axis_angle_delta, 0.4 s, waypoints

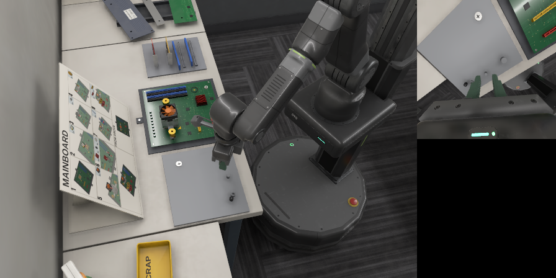R 538 -18 927, 0 0 -100, -83 -56 1, 26. Base. Camera 948 420 1882, -36 -45 -82, -79 61 1

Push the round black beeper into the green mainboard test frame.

position: 3.2 7.2 -1.5; rotation: 0.02 0.00 -1.00 8.3
base: 0.0 0.0 0.0
